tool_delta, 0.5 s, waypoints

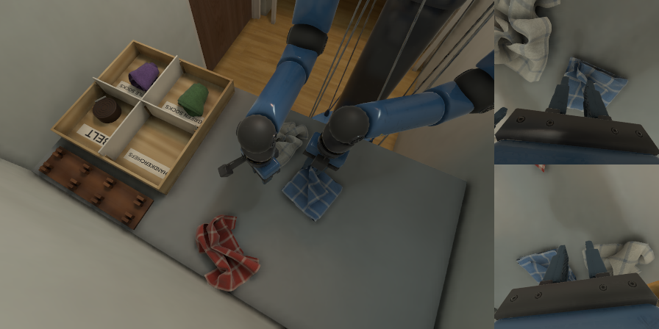R 14 646 233, 6 100 -1, -60 4 80, 32. L 161 663 260, -11 99 -1, 86 10 -50, 28. Base. Camera 731, -4 93 37, 100 4 0

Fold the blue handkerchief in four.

R528521497498503508503 L478525511493503474500 B500500500
